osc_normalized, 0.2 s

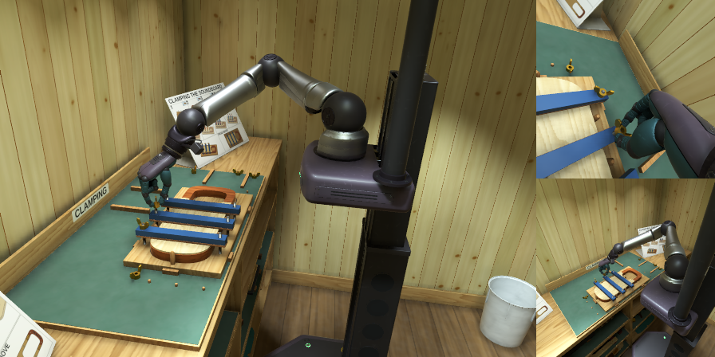R 544 109 117, 1 1 -100, 75 67 1, 4, tips 16 33 124, 16 60 125, 7 45 63, -10 43 56, -22 42 51. Base. Camera 125 1067 647, 11 -91 -41, -99 -14 5

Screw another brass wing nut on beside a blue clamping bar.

[0.006, -0.006, -0.015, 0.000, 0.000, 0.000, 1.00, 0.000, 0.000, 0.000, 0.000, 0.000, 0.000, 0.000, 0.000, 0.000, 0.000, 0.000, 0.000, 0.000, 0.000, 0.000, 0.000, 0.000, 0.000]
